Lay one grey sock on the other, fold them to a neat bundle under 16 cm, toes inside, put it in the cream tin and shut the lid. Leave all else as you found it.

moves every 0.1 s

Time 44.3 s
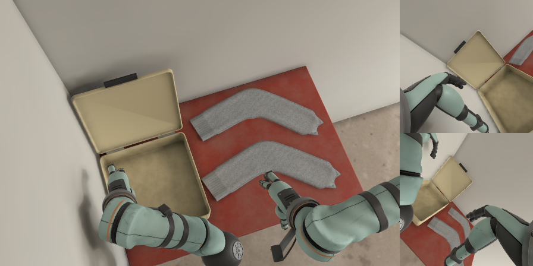C570 R540736298500600500462500593081t513490603i518589604m503590605e621695299 L462747307500600500538500407081t513510603i518411604m503410605e514757275

R500499499 L500498499
R500495498 L500495498
R501487497501500500500e502487494 L501486497501500500500e496492497
R501479496e504476489 L502477496e495485493
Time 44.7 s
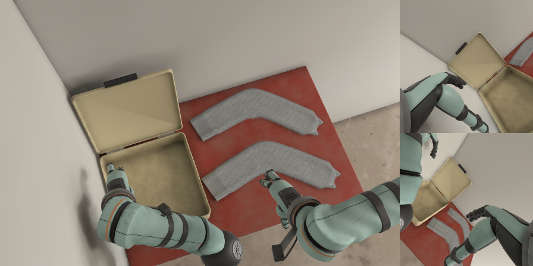C570 R541733298500600500462500593081t513490603i518589604m503590605e621693298 L462743307500600501538500407081t513510603i518411604m503410605e514755275

R501473496e504472489 L502472496e493480492
R501474497e503476492 L500475497e492482492
R500478500e502478494 L499479500e491485492
R499482502e501479495 L499483502e491488492
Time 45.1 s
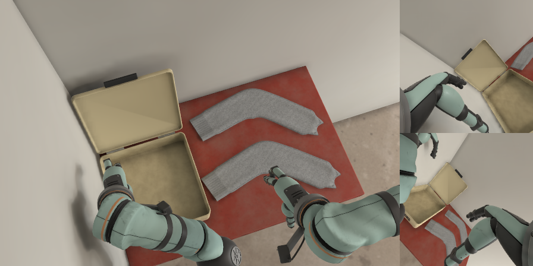C570 R541722297500600501462499593081t513490603i518589604m503590605e623681293 L462732306500600501538501407081t513510603i518411604m503410605e512745271

R499487502e501481496 L499487502e491492492
R499493502499500500500e500488499 L499494500499500500500e493498494
R500498500 L500500499e496502497
hold
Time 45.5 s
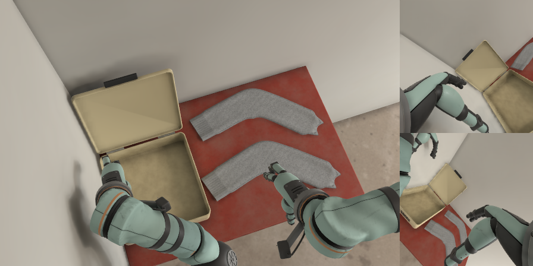C570 R540720298500600499462501593081t513490603i518589604m503590605e623675292 L462731307500600499538499407081t513510603i518411604m503410605e509743269

hold
L500497499
R500498498
R500499497499500501500
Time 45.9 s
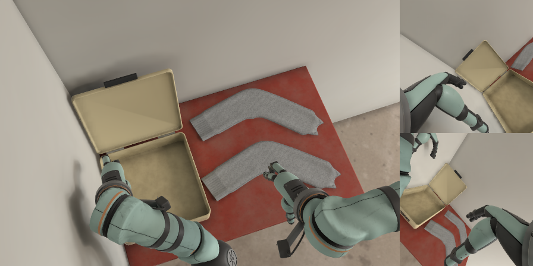C570 R540720298500600499462501593081t513490603i518589604m503590605e623675292 L462731307500600499538499407081t513510603i518411604m503410605e509743269

R498502495496501503500
R496507491491502506500e502506505
R493511487484504509500e504509507
R491513482477506513500e506514511
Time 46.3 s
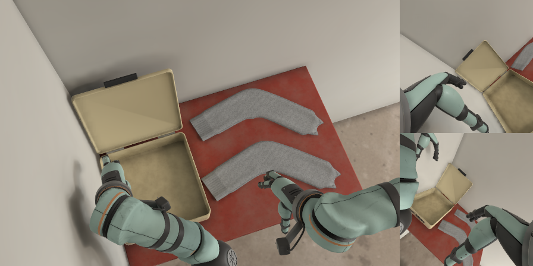C570 R537724293488597481466514593081t513490603i518589604m503590605e624678294 L462731307500600499538500407081t513510603i518411604m503410605e509743269

R488513477470509516500e509519514
R486510472463513518500e510523516
R486504470456518520500e513527516
R485494471448522520500e516530516
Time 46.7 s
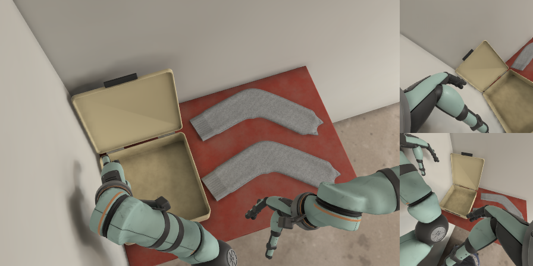C570 R531727282460571443475552582081t513490603i518589604m503590605e628687300 L462731307500600500538500407081t513510603i518411604m503410605e510743269

R485484477440527519500e518531514
R486474488433532516500e520534513
R489467504426536513500e522539512
R494467524420538510500e524538508
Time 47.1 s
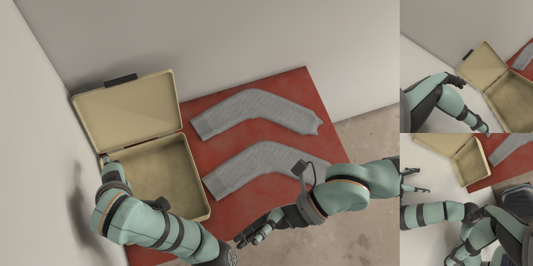C570 R523713279416481450479598498081t513490603i518589604m503590605e637701306 L462731307500600500538500407081t513510603i518411604m503410605e510743269

R500473544415539508500
R508485561412539506500
R518503573410538506500
R528524576410538507500
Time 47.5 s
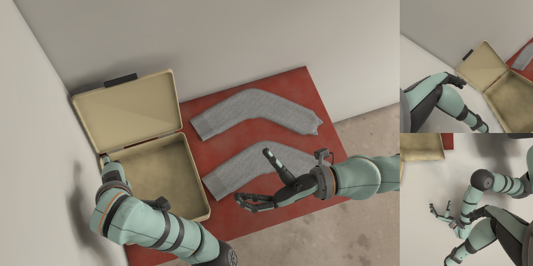C570 R527708306414465538449542425081t513490603i518589604m503590605e649715306 L462731307500600500538500407081t513510603i518411604m503410605e510743269

R538543573413539508500
R546559563418540508500e525526489
R553570548423541508500
R557573531431542508500
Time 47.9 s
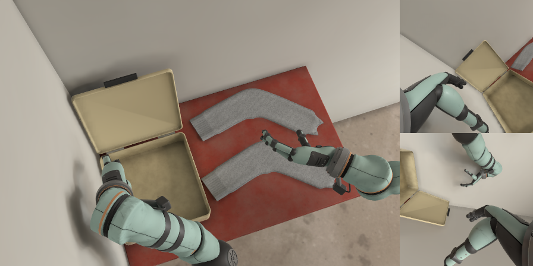C570 R551740337460552575413451488081t513490603i518589604m503590605e660727301 L462730307500600499538500407081t513510603i518411604m503410605e510743269

R558573516439542506500e518515487
R557568502447541503500e518513487
R554559492455538501500e514509488
R548548485464534499500e513506489
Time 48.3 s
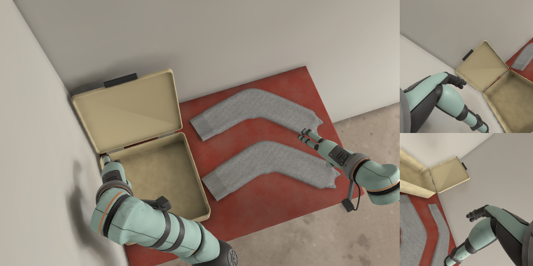C570 R573767337487592537430465562081t513490603i518589604m503590605e669732294 L462730307500600500538500407081t513510603i518411604m503410605e509743269

R542539483471529497500e510505491
R535529483478524496500e507504493
R526521484484519497500e505504495
R517512488489513497500e502502498
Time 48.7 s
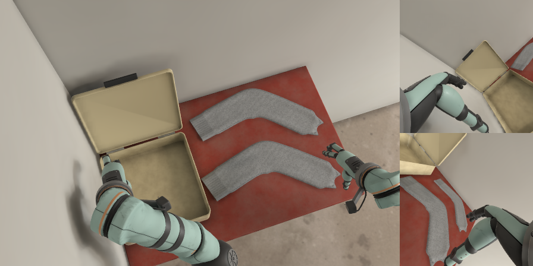C570 R590783328498600503461496592081t513490603i518589604m503590605e673733290 L462730307500600499538500407081t513510603i518411604m503410605e509743269

R509505493494506498500e501502499
R503501497498502499500e500502500
hold
hold
hold
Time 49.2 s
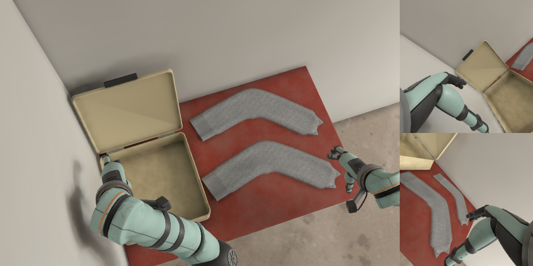C570 R592784327500600500464500593081t513490603i518589604m503590605e674733290 L462730307500600499538500407081t513510603i518411604m503410605e509743269

hold
hold
R499497498
R499496497
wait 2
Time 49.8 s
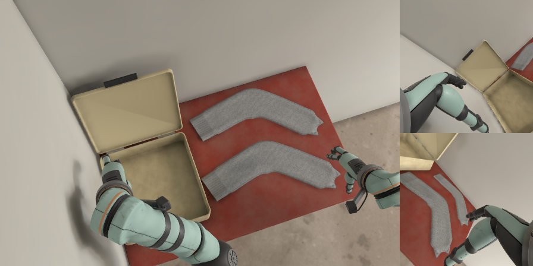C570 R592783327500600500464500593081t513490603i518589604m503590605e674733290 L462730307500600499538500407081t513510603i518411604m503410605e509743269

hold
B502496502
R499498499 B507486508
B515474515
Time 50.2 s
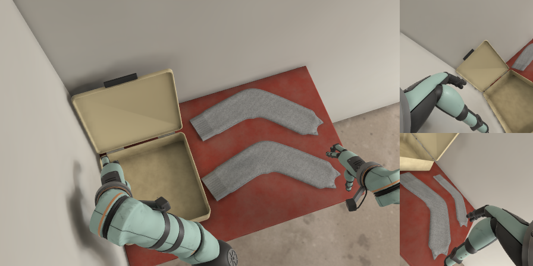C570 R591782328500600501463500593081t513490603i518589604m503590605e675733293 L462730307500600500539500408081t513510603i518411604m503410605e511743270

B521463522
B526456527
B528451529
B528451528
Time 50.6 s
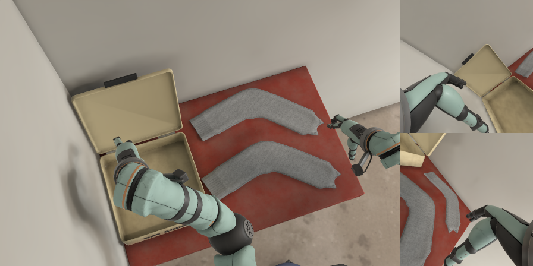C570 R596783352500600500455500589081t513490603i518589604m503590605e680733318 L469731319500600499547499412081t513510603i518411604m503410605e518743283

B526455526
B522463523
B515473517
B508485509
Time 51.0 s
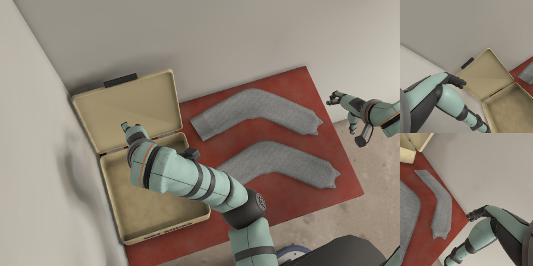C570 R597784367500600500449500586081t513490603i518589604m503590605e683733341 L472731326500600499552499415081t513510603i518411604m503410605e524743294

L498498494501500500500
hold
L499498495
hold
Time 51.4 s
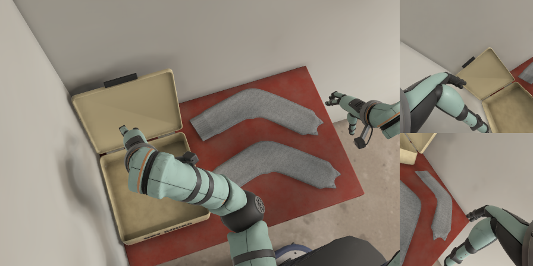C570 R596782365500600500449500586081t513490603i518589604m503590605e683733343 L472730324500600500552500415081t513510603i518411604m503410605e525743295

hold
hold
R500499499
L499498497
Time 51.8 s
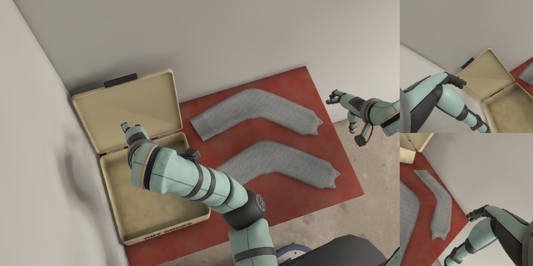C570 R597783366500600500449500586081t513490603i518589604m503590605e684733342 L472730325500600500552500415081t513510603i518411604m503410605e525743295

hold
hold
L500498499
L498495500502499502500
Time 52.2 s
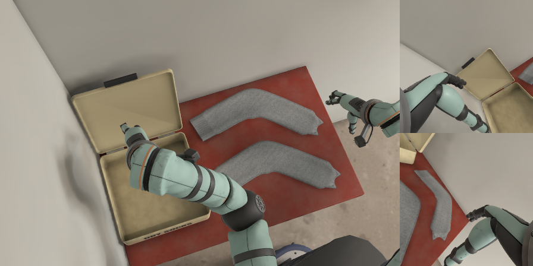C570 R597783366500600500449500586081t513490603i518589604m503590605e683733342 L472730325499600500552501415081t513510603i518411604m503410605e525743295

L496490502506497504500
L495486505509495506500e480515493
L496483508512495509500e472521489
L503485513513498511500e469525484
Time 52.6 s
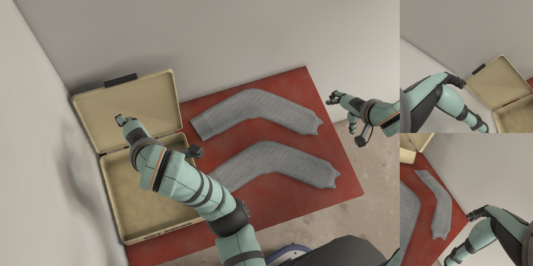C570 R597783366500600500449500586081t513490603i518589604m503590605e683733342 L470724329487598514557519420081t513510603i518411604m503410605e518749292

L513492519512501511500e467528479
L525507524509506509500e465531474
L536527526505511506500e465534469
L545548524500514502500e467534465
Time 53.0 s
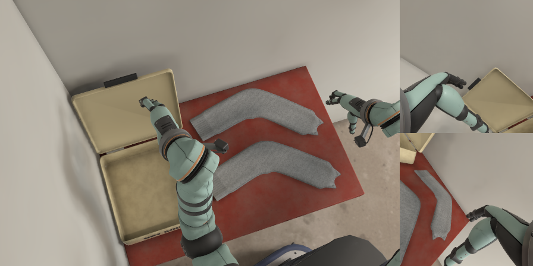C570 R597783366500600500449500586081t513490603i518589604m503590605e684733342 L483731341477594526544534417081t513510603i518411604m503410605e503762282

L550568517494515497500e471531462
L551583506489515493500e475528461
L548587493486514490500e479524462
L542581483485511489500e483519466
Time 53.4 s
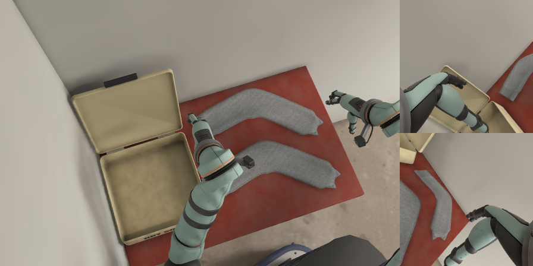C570 R597783366500600500449500586081t513490603i518589604m503590605e684733342 L502763343488598515530518406081t513510603i518411604m503410605e493774265

L533566480487508489500e488513473
L522545482490505491500e492508481
L511522488494502495500e496504491
L503506495
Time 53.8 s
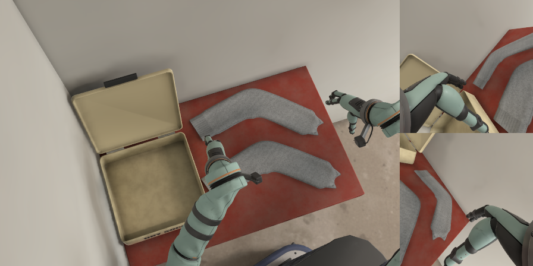C570 R597783366500600500449500586081t513490603i518589604m503590605e683733342 L513785336499600500524500403081t513510603i518411604m503410605e489779257

hold
L500498499
hold
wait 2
L500497498
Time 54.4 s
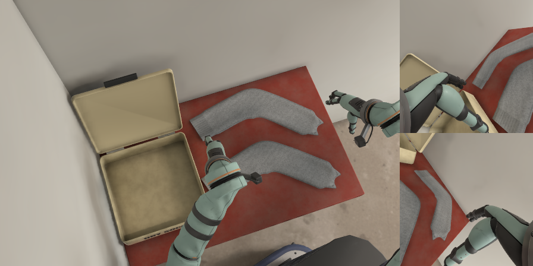C570 R597783366500600500449500586081t513490603i518589604m503590605e683733342 L513785336500600500524500403081t513510603i518411604m503410605e489779257

hold
hold
R497506502500496500500t500501500i500499500m500499500 L498506507t500499500i500501500m500501500
R494514505501492500500t500506501i500494501m500493500 L496513516t500494501i500506501m500507500
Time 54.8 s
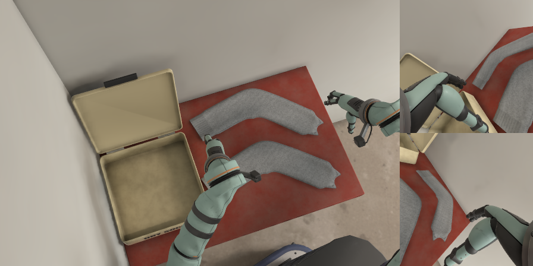C570 R596785367500600500446500584081t513491604i518588605m503589605e683734343 L513787338500600500524500403081t513509604i518412605m503411605e489779257

R492517506501492501500t500511501i500489501m500488500 L495515519501499500500t500489501i500511501m500512500
R492517506500492501500t500515501i500486501m500488500 L495515519501498500500t500485501i500514501m500512500
R492517505500491500500t500513500i500488500m500488500 L496515518t500487500i500512500m500512500
R493516505501491500500t500512500i500489500m500488500 L496515518501499500500t500489500i500511500m500512500
